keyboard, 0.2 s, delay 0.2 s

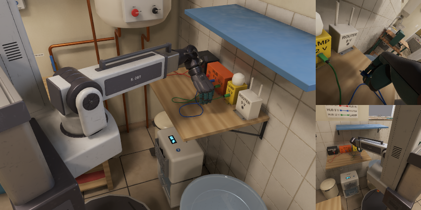R 218 647 940, 12 99 7, 50 0 -87, 6, tips 16 38 121, 20 61 122, 3 58 123, -12 55 120, -28 57 108. Base. Camera 722, -1 58 81, 100 2 0

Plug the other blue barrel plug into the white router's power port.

> d18 f6 s15 e2 x6 thumb -1 -1 0
